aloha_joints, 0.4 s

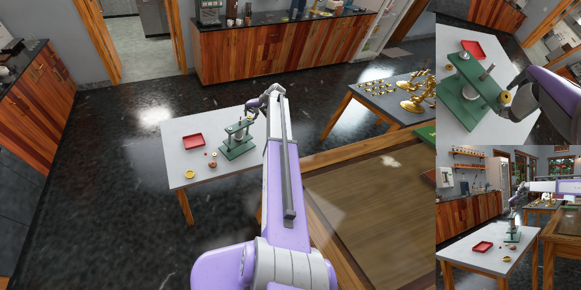R joints 23 90 234 33 -72 -65, 789 -200 237, 0 0 -100, 80 60 0, 21, tips 15 20 122, 15 75 123, 6 37 87, -9 31 78, -18 32 70. Torso joints 703. Base. Head -12 49. Camera 33 154 920, 64 -14 -76, -21 -98 0
[0.400, 1.565, 0.234, 0.577, -1.258, -1.138, 0.22, 0.015, 0.020, 0.122, 0.015, 0.075, 0.123, 0.006, 0.037, 0.087, -0.009, 0.031, 0.078, -0.018, 0.032, 0.070, 0.703, 0.000, 0.000, 0.000, -0.213, 0.855]

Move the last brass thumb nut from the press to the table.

[0.400, 1.564, 0.234, 0.578, -1.256, -1.139, 0.09, 0.015, 0.028, 0.122, 0.015, 0.064, 0.123, 0.006, 0.036, 0.086, -0.009, 0.030, 0.077, -0.018, 0.032, 0.071, 0.703, 0.000, 0.000, 0.000, -0.213, 0.854]
